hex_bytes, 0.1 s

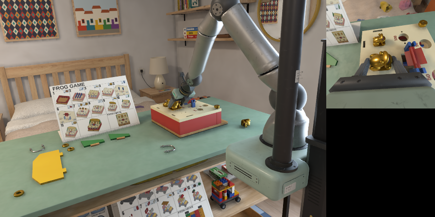R 43 375 1277, -38 71 60, 87 5 49, 64. Base. Camera 502, -2 29 96, 100 7 0

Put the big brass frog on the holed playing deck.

7F680280980080080084B800800800
